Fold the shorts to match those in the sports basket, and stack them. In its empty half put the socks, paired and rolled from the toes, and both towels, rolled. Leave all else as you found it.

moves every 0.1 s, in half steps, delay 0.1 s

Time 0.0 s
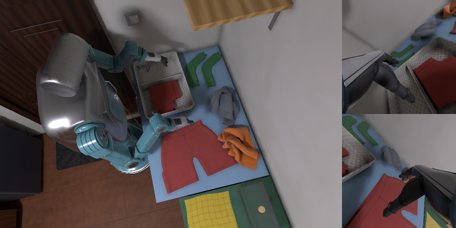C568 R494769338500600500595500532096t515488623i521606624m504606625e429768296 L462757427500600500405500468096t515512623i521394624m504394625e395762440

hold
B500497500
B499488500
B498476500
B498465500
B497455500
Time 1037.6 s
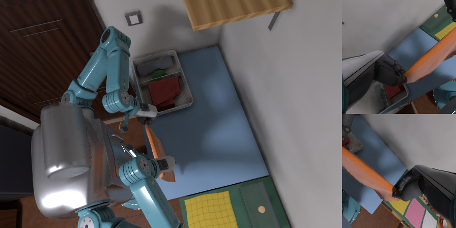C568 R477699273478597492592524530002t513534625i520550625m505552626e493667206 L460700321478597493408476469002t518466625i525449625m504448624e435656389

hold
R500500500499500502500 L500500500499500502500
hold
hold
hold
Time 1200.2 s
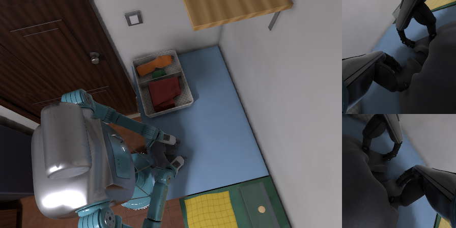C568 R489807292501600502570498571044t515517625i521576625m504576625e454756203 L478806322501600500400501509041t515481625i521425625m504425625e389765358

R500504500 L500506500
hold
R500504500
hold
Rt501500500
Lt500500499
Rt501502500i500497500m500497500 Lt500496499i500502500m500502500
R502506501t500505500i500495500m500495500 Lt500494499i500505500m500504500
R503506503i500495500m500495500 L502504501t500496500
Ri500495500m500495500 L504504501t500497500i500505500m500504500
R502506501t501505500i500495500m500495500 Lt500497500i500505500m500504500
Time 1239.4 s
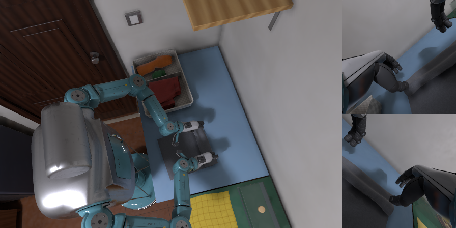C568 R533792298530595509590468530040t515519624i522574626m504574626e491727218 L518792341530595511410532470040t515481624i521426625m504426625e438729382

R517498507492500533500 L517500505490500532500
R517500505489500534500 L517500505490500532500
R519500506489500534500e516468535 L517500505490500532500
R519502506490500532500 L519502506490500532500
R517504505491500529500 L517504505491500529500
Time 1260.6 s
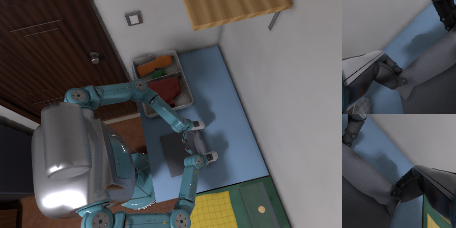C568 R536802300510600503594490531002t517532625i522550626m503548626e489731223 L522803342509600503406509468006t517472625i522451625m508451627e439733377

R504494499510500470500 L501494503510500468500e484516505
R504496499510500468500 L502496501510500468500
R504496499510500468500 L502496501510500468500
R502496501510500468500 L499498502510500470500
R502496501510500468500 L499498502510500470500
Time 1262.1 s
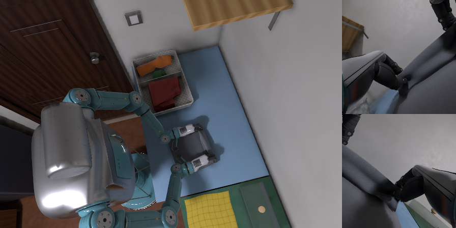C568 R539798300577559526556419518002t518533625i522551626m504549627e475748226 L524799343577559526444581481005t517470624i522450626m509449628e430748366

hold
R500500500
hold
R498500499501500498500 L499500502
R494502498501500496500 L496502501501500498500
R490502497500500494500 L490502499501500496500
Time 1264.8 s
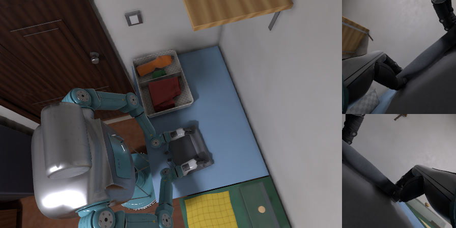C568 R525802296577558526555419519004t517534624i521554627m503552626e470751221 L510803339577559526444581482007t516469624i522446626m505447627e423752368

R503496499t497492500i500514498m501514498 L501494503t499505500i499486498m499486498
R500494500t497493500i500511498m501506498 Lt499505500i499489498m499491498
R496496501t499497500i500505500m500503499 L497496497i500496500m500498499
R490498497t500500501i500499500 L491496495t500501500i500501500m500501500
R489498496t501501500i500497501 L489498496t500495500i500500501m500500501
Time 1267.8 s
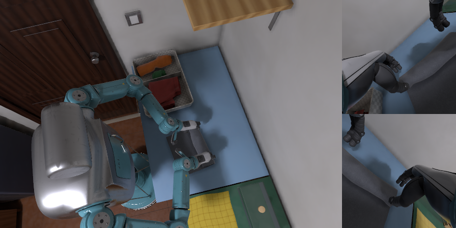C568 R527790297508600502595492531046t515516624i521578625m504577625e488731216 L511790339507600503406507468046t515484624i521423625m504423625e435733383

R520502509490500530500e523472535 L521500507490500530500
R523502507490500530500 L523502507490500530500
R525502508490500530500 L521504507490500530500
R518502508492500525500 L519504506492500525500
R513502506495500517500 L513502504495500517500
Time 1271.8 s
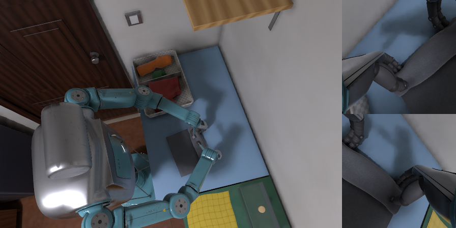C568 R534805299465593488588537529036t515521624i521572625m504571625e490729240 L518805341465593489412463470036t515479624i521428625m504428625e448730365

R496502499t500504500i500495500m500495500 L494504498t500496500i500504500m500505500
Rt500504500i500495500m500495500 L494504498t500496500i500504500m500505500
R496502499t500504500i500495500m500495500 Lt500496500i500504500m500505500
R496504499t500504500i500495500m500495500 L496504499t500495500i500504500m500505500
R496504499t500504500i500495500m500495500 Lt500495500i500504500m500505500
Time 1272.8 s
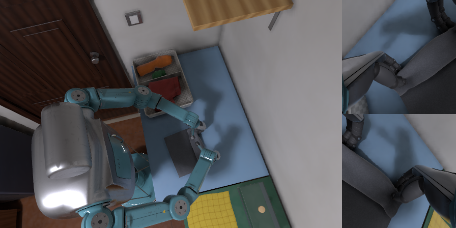C568 R532806299465593488588537529014t515529625i521559626m504558626e489729239 L516806340465593489412463470015t515471625i521438625m504442626e446731366

Rt500508499i500492499m500494499 Lt500497499i500505500m500506499
R496502499t500503499i500491499m500493499 L496502501i500506500m500506500
R497504497i500490498m500493499 L496504501i500506499m500506499
Rm500493499 Li500507499m500506499
Rt500506499i499495499m500497499 L498502499i500507499m500507499
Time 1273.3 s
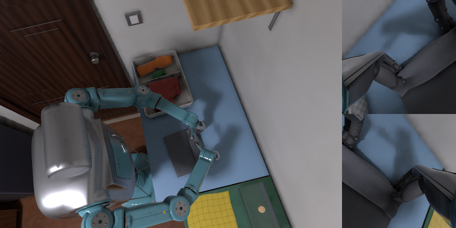C568 R531806299465593488588537529009t515528625i522553626m504552626e489730238 L515806340465593489412463470011t515472625i521444626m504447626e446732367

Rt501517496i498491497m500496497
Rt502527492i498486494m501493496 L500502500i500506499
Rt503532488i498481491m501491495 Li500506499m501502499
Ri497481491m501491495 Lt501489498i500504499m501504498
Rt503530488m500491495 Lt502478494i499510495m501508496
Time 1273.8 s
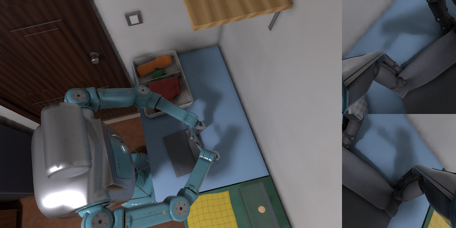C568 R531806299465593488588537529002t515533625i521550625m505550625e489730238 L515806340465593489412463470010t515475626i522450626m504450626e446732367

Ri497481491 Lt503468490i498515493m501511495
Lt503466488i498516492m501512494
Lt504466488
Rt503530488m502491496 Lt504466488
Ri496481491
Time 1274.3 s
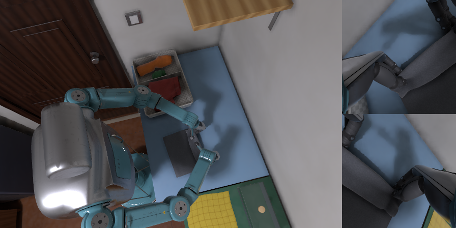C568 R531806299465593488588537529001t515533625i522549625m503549625e489730238 L515806340465593489412463470006t515472625i520451625m508452626e446732367

hold
Li499517492
R500500500502500494500m501491495 L501500503502500494500
R502498501505500485500 L503496503504500487500
R504494501507500477500t503531488 L507494504507500477500m497511494
R506490500509500471500 L507492504510500470500
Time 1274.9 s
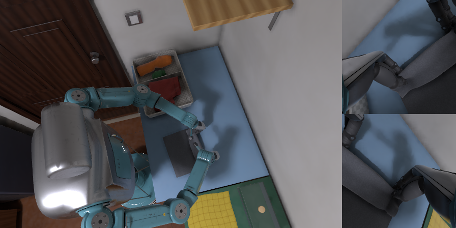C568 R532805299473596491591528530000t516533625i523549625m502547625e489731234 L516806341473596491409472469005t515471625i522450625m507451627e444733370

R506490502512500468500 L507490504510500468500
R506490502513500466500 L507488504511500466500m500512493
R506490500511500466500m503491496 L507490504511500466500
R504490499510500468500 L505492504510500468500
R504492501510500468500 L505492504510500468500
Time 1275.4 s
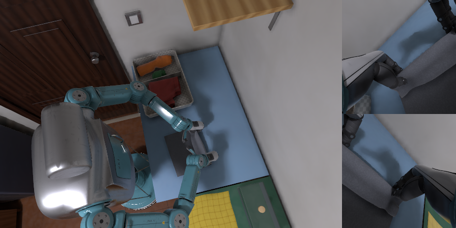C568 R534803299500600500595500532000t516534625i523550626m505548626e488733226 L519803342499600500405499468005t516470625i522449626m508451627e438736375

R504494501510500468500m499490494e486516479 L505492504511500466500e478514510
R503494499510500468500 L506492502511500466500
R503494499511500466500 L506494502510500468500
R503496499511500466500 L503496503510500468500
R502496501510500468500 L501496503511500466500
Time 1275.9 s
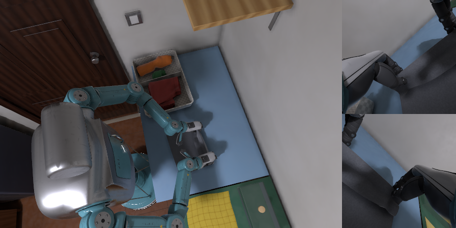C568 R536801300529595510590470530000t516535625i523550626m504548626e484738220 L521801343528596510409530470005t516470625i522449626m509450627e433740377

R501496498510500468500 L499496502511500466500
R499498497511500466500 L500498500511500466500
R499498497511500466500e479520500 L500498500511500466500e487518487
R501498498510500468500t502529488 L499500502510500468500
R501498498510500468500 L499498502510500468500
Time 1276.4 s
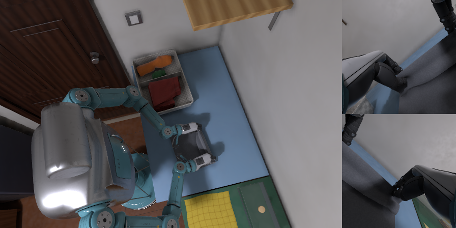C568 R537799300555581519577442526000t517535625i523551626m504548626e477745219 L522799343555581518423558474005t516469625i522449626m509450627e428746375

R498502499511500466500 L497500501511498466500
R499502497511500466500 L497500501511498466500
R499500497510500468500 L497502501510500468500
R501500498509500473500 L500502500509500473500
R498502499506500481500i495479490 L499502502506500481500
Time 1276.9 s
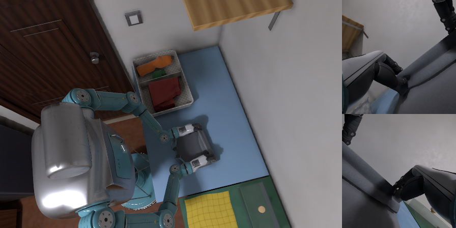C568 R537798300577559526556419518000t517536625i523551626m504549626e471751224 L522799343577559526444581481005t516469625i522449626m509450627e426751366

R500500500504500489500 L499500502504500489500
hold
L500500500
R501500498
hold
R499500497 L497500501
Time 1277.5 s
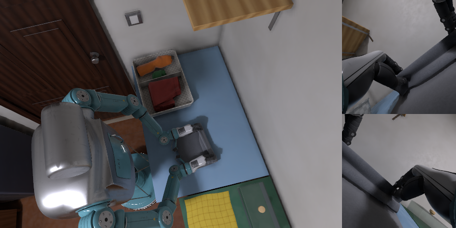C568 R537798300579554527552416517000t517536625i523552626m504549626e471751225 L523799343579555527448584482005t516469625i522448626m509450627e426752365

R493500496499502497500 L494502500501500498500
R487500494499502496500 L486504498503500497500
R480500491 L481504494504500495500
R476502490501500498500 L478504495
R476504490 L478506495
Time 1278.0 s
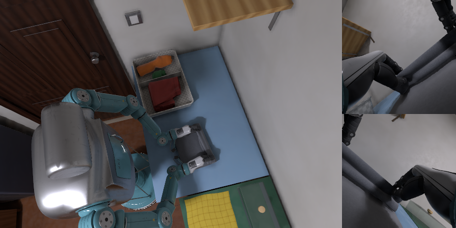C568 R534798299581553527550415517000t517536625i523552626m504549626e469752224 L520799342581552527450585484005t516469625i522448626m509450627e425753364

R478504491500500500500 L477508495499500502500
R478506491499500502500 L477508493499500504500
R478510491498500506500e499500489 L477506495499500504500
R480512491496500505500 L477506495498500506500
R483512493496500505500 L480508496498500506500
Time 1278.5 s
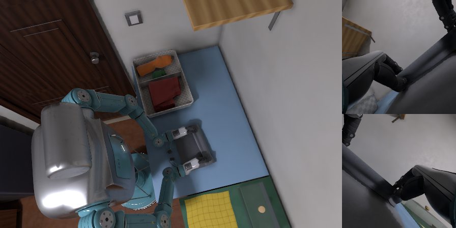C568 R528800297579555526552417518000t517536625i523552626m504549626e468753220 L513801340579555526448583483005t516469625i522449626m509450627e421754366

R487512496498500506500 L484508497498500506500
R492508498 L490504499e500498506
hold
hold
hold
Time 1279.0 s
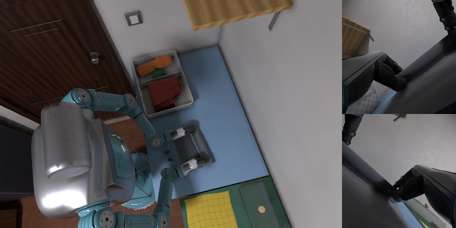C568 R526801296578557526554418518000t517536625i523552626m504549626e467753220 L511802340578557526445582482005t516469625i522449626m509450627e420754368

Rt501525490i496481492m501492495 Lt502473490i497517492m496511493
R501500498t500512495i497494497m501502498 L500498500t501485495i499504497m496501496
R501498498t499497499i499510500m500513499 L500496500t500499499i499491499m497489498
R501496498t499491500i500514500m501514500 L499494502t500504499i499486500m500485499
R500496500t499490500i500517499m500515499 Lt500506500i499487499m500486499
R500496500t499491500i499510498m500509500 L500496500t500505500i499490499m500490499
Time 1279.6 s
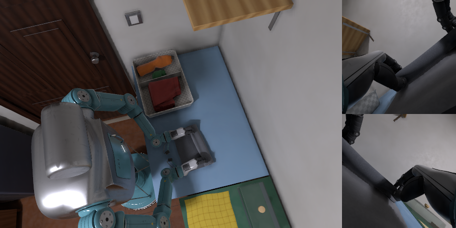C568 R526801296578557526554418518015t515532624i522562626m504561625e467753219 L511801340578557526445582482018t515470624i521437626m504437626e420754368

R496496499t500497500i499502499m500504500 L497496497t500502500i500497499m500497499
R490496497 L491496495i500501500m500501500
R489498496m500499500 L489498496t500498500i500499500m500499500
R488498498t500501500 L489498496t500493499i500501500m500501500
R488498498 L489498496t501488498i500504499m500502499
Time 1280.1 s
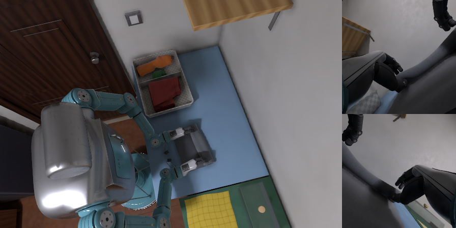C568 R524800295578557526554418518025t515527624i521567625m504567625e467753217 L509801339578557526445582482026t515473624i521432625m504432625e419754369

R489498496 L489498496t501486497i500507499m500504499
R492500498
Lt500496499
R500500500 L500500500t499513503i500496501m500499501
hold
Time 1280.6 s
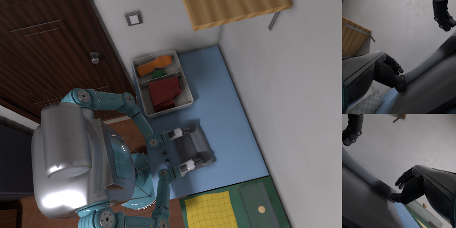C568 R522800295578557526554418518024t515527624i521567625m504567625e466753217 L507800339578557526445582482007t516459621i521438624m504435624e418754370

hold
R498490499498502508500t500496500i500503500m500504500 L496490499498500506500t500506501i500497501m500498501
R494480498495502515500t500491500i500509500m500509500 L494478498496500513500t500509500i500492500m500492500
R492470498493500521500t500488500i500512500m500512500 L492468498493500523500t500513500i500487500m500487500
R494466500491500527500 L493464496491500529500
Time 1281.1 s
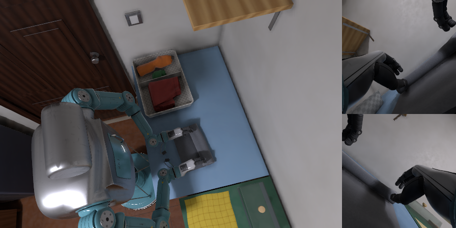C568 R522798294575562524559421519031t515524624i521570625m504570625e467752214 L507798338575561525442579481027t515474625i521432625m504432625e417753372

R499468502490500530500 L499468497490500530500
R503476503490500532500e526474485 L504476501490500530500t500503500e514478528
R509480505490500530500t500499500 L510480503490500530500
R515482507490500530500 L513482504490500532500
R517484507490500532500 L513484504490500532500
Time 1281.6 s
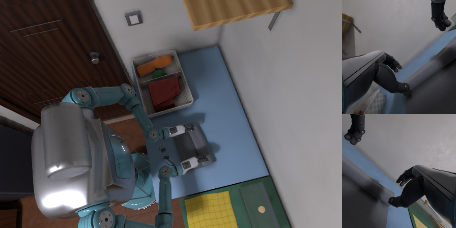C568 R521791295553583517579444526049t515515624i521579625m504579625e474746209 L506791338553583518422556474050t515485624i521421625m504421625e420747381

R517488507490500532500 L515486505490500530500
R517492507490500530500 L515492505490500530500
R519494506490500530500e531472514 L515496505490500532500
R519498506490500532500e532470517 L515498505490500532500
R518498508490500532500e529472522 L518498504490500530500
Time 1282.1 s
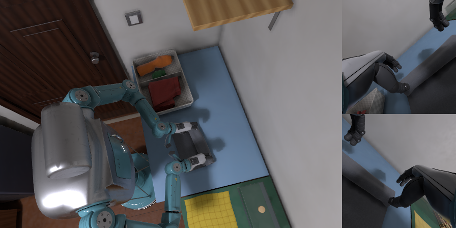C568 R524789296531595509590468530050t515515624i521579625m504579625e480741212 L509789339530595511410532470050t515485624i521421625m504421625e425743382

R518500508490500532500e526474525 L519498506490500530500
R520500509490500530500 L519500506490500532500
R523500507492500531500 L519500506490500532500
R522500509490500532500 L519502506490500532500
R525502508490500532500 L521502507490500530500e538472485
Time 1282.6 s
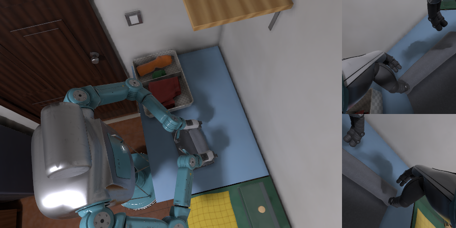C568 R529790298503600500595498532050t515515624i521579625m504579625e486734219 L512790340502600501405502468050t515485624i521421625m504421625e433737381

R522504509490500530500 L523502507489500528500
R518504508492500525500 L519502506490500524500
R515500507495500517500 L513502504494500519500
R508500502 L506502502497500510500
R503500499499500502500
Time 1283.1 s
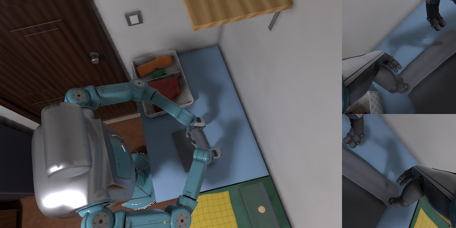C568 R533790300478597492592523531050t515515624i521579625m504579625e490729229 L516790341478597493408477469050t515485624i521421625m504421625e442731376

hold
R500500500 L500500500
hold
R501504503499500502500t500499500i500501500m500501500 L502504501499500502500t500501500i500499500m500499500
R501510504500500506500 L503510503498500506500
R502518507498500512500 L504518506496500511500
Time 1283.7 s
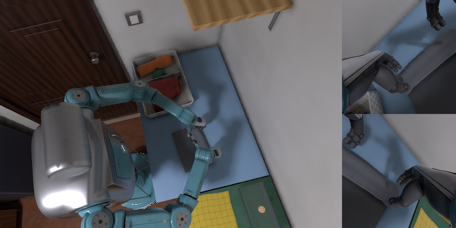C568 R533791300476597491592526531050t515514624i521580625m504579625e490729230 L517791341476597492408475470050t515486625i521420625m504420625e442731375

R504526508495500515500 L508526507495500515500
R504530508495500515500 L509530505495500515500
R503532503496500511500 L505532504496500511500
R502532501 L502532501
R500532500 L500532500
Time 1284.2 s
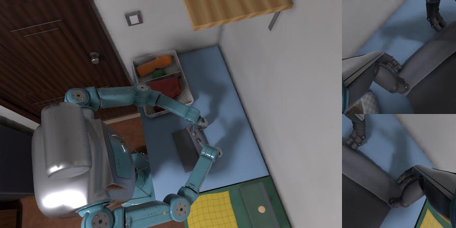C568 R534799301465593488588537530051t515514624i521580625m504580625e489729240 L518799343465593488412463471051t515486625i521420625m504420625e446731368

R500530500500500500500 L500528500500500500500
R501524498 L500522500
R500514500 L498516499
hold
R500502500
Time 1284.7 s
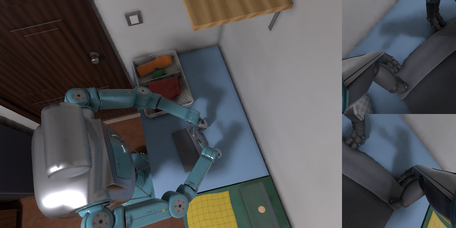C568 R534804301464593488588537530051t515514624i521580625m504580625e488731242 L518804343464593488412463471051t515486625i521420625m504420625e446732365

hold
Rm500501500
hold
R498502499i501500500
L500502500
L500504500
R500502500 L498504499
Ri500500501
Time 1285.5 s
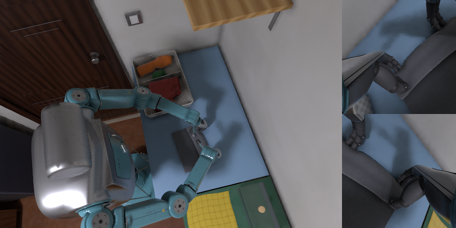C568 R533804301465593488588537530051t515514624i522580625m504580625e488731242 L518804343465593488412463471051t515486625i521420625m504420625e446732365

Rm500501501
L500502500
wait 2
R498502499t500505500i500494499m500495500 Lt500495500i500505500m500505500
L498502499
R496504499i500494499m500494499 L496504499t500495500m500505500
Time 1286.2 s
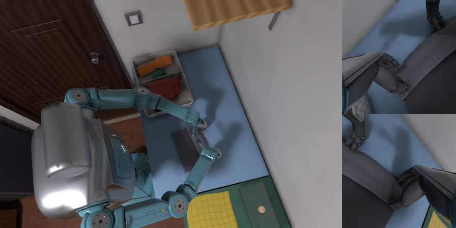C568 R533804301465593488588537530050t515514624i521579626m504580626e488731242 L517805342465593488412463471050t515486625i521421625m504421625e446733365

R496502499t500504500i500495500m500494500 L496502499t500495500i500504500m500505500
Rt500504500m500495500 L496502499i500504500m500505500
R496500499t500504500i500496500m500495500 L496504499t500496500i500504500m500505500
R496502499t500504500i500495500m500495500 L496504499t500495500i500504500m500505500
R496504499t500504500m500495500 L496502499t500495500i500504500m500505500
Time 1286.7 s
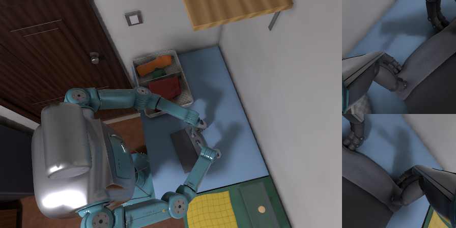C568 R533804301465593488588537529035t515521624i521571625m504571625e488732241 L517805342465593488412463471036t515479625i521428625m504428625e445733365

R496504499t500504500i500496500m500495500 L496502501t500495500i500504500m500505500
R496504499t500505500i500495500m500495500 L496502501t500494500i500504500m500505500
R496504499t500505500i500495500m500495500 L496502499t500494500i500504500m500505500
R496504499t500505500i500495500m500495500 L496502499t500493499i500504500m500506500
R496502499t500506500i500494500m500494500 L496502499t500493499i500505500m500506500
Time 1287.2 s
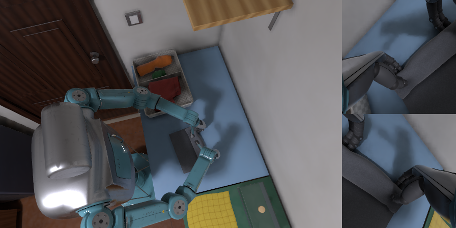C568 R532805301465593488588537530024t515525625i522565626m504564626e487732240 L516806342465593488412463471025t515474625i521432625m504435626e445734366

R496502499t500507500i500494500m500494500 L496502499t500493499i500505500m500506499
R497502497t500507499i500493499m500494499 L496502499t500496500i500506500m500506500
R497502497t500503499i499492499m500493499 L496504501t500499499i500506499m500506499
R497502497i499492499m500493499 L496504501i500507499m500506499
R496502499i499497499m500493499 L496502499i500507499m500507499
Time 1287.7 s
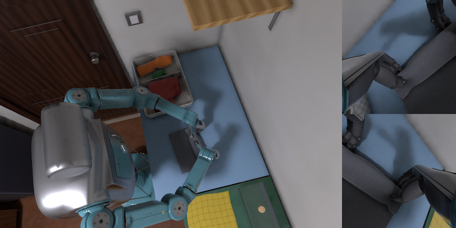C568 R531806300465593488588537530018t515525625i521560626m504558626e487733239 L515806342465593488412463471019t515474625i521438626m504442626e444734367

R496502499m500493499 L496502499i500506500
Rm500492499 Li500506500m500506500
R498502499t500510498i500494499m500496498 L498502499t500496499i500507499m500506499
Rt501520495i500488496m501493496 L498502499i500508499m500507499
Rt502530491i499482493m501490494 Li500508499
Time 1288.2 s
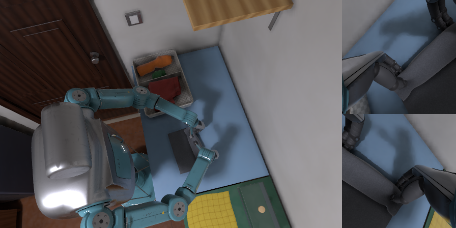C568 R530806300465593488588537530016t515525625i521558626m504554627e487733239 L514806341465593488412463471016t515477625i521444626m504448626e444735367

R498502499t503531489i499481492m501489494 Li500508499m501502499
R498504499 L498504499t500493499i500505498m501503498
Lt501483497i499509496m501506497
Rt500527490m500490495 L500502500t502473493i498515494m501510496
R500502500m500490495 Lt503467490i497519492m501511495
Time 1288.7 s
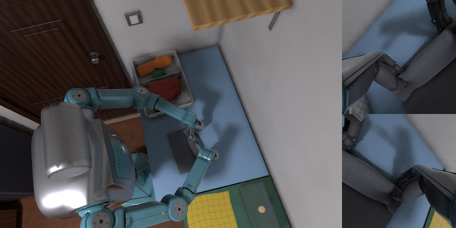C568 R530806300465593488588537529007t519530624i526552624m504553626e487733239 L514806341465593488412463471012t515477625i522448626m504451626e443735367

Rt500528490i494486494m500489495
Lt503469490i497517492m499510495
Li496517492
Rt500529489i496483493m502489495
Lt502468489i497518491
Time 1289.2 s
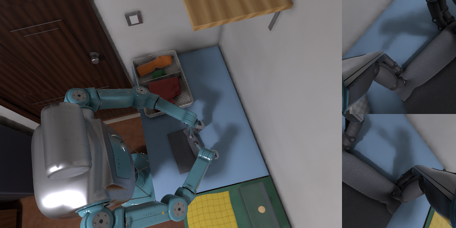C568 R530806300465593488588537530006t518531625i523553625m502551626e487733239 L514806341464593488412463471008t516475625i522451625m508453626e444735367

R501502498501500496500i497482492 L501502503501500496500
R503500499503500490500t501530489i499481492 L503498503503500490500
R504498499506500483500m503489495 L503494503506500481500
R506494500509500473500 L505492504509498471500
R506492500510500468500t500532488 L507490504510498468500
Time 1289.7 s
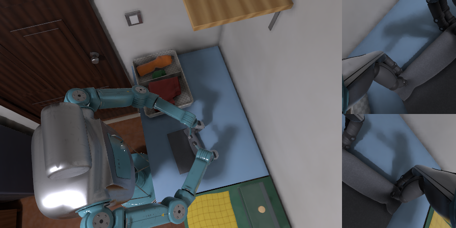C568 R531805300473596491591529531005t518530625i523551626m502549626e486735233 L515805342473596491409472470007t516474625i521451625m508453626e440737371

R506490500511500466500i496482491m503489494 L507488504510500468500
R506492500510500468500 L507490504511500466500
R506492500510500468500i496481491 L505490504511500466500i498519491
R504492499511500466500 L505492504511500466500
R505492497511500466500 L505492504511500466500
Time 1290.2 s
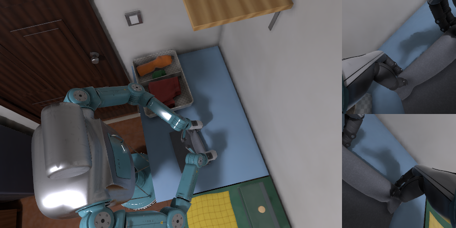C568 R533803301499600500595501532005t518531625i522552626m502549626e484738226 L517803343499600500405499468007t516473625i521450626m508452626e434740375

R504492499511500466500e484516478 L503494503510500468500e477514507
R506494500511502466500 L503494503510500468500
R504494499511500466500 L503494503511500466500
R503494499511500466500 L501496503511500466500
R501496496511500466500 L501496503510500468500
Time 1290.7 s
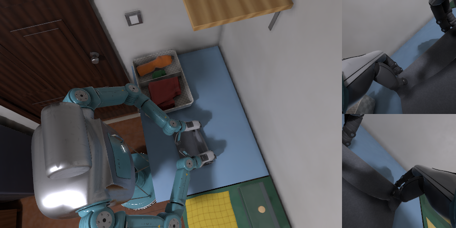C568 R535801301528595510590470530004t518532625i522553626m501550627e479743221 L519801343529595510410530470007t516472624i522449626m508451627e428745377

R501498498511500466500 L501498504510500468500
R501498498511502466500 L499498504511498466500
R501498498511502466500e479518502 L499498504511498466500e485518487
R499498496511500466500 L499500502513500466500
R499500496511500466500 L499500502513500466500
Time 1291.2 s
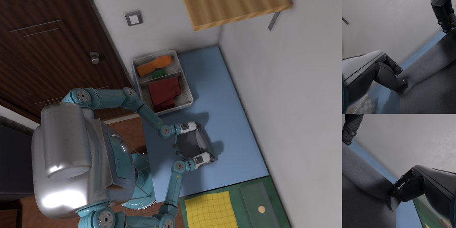C568 R536799302557580519575439525004t519533625i522554626m501550627e471750220 L520799344557580519425560474007t516471624i522448626m509450627e422751373

R499500496510502468500i497478490 L497500503511498466500
R501500498510502468500 L497502503511498466500
R501502496510500470500 L499502504510500470500
R501502496508500475500m504488493 L499502504507500477500
R501500496505500485500 L499500504505498485500
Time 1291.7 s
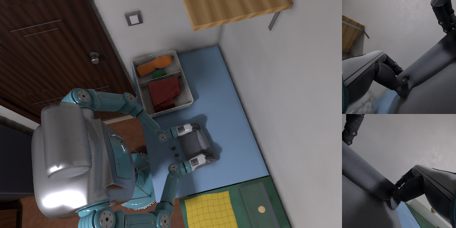C568 R536798301576559526556419519003t518534624i521554627m501550627e467754224 L520798344577559525445581481007t516471624i522448626m509450628e421754367

R501500496502502492500
hold
hold
hold
R499500497499502497500 L497502503503498499500
